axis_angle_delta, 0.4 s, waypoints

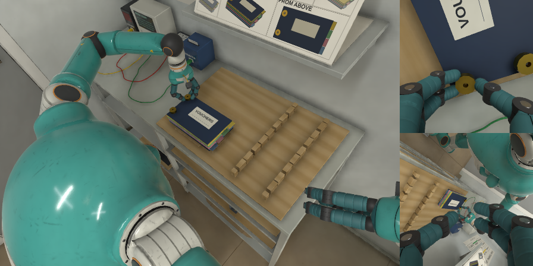R 287 -369 364, -14 79 -60, -65 38 66, 19, tips 0 -19 145, 12 18 146, -12 18 147. L 442 226 75, 0 0 -100, -94 35 0, 17, tips 0 18 145, 12 -16 146, -12 -16 146. Base. Camera 94 -389 786, 30 51 -81, 72 -67 -16

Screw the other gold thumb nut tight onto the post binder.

right position: 0.0 0.0 -0.1; gripper: 2.0; thumb: 0.0 -0.1 0.0; index: 0.0 0.0 0.0; middle: 0.0 0.0 0.0
left position: 0.1 0.0 -0.1; rotation: -0.01 0.00 -1.00 34.5; gripper: 0.3; thumb: 0.0 -0.9 -0.3; index: 0.0 0.4 -0.1; middle: 0.0 0.6 -0.2
base: 0.0 0.0 0.0
